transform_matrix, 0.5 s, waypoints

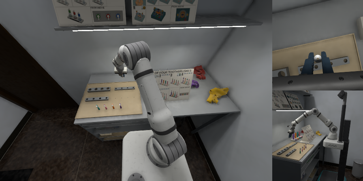R 703 233 146, 34 -4 -94, -12 -99 0, 17. Base. Camera 0 145 759, 63 -4 -77, -7 -100 0
matrix: 0.933 -0.123 0.337 0.703 -0.115 -0.992 -0.044 0.233 0.340 0.003 -0.940 0.146; gripper: 0.017
base: 0.000 0.000 0.000

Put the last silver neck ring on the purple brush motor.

matrix: 0.910 -0.258 0.325 0.757 -0.243 -0.966 -0.089 0.052 0.337 0.002 -0.941 0.189; gripper: 0.000
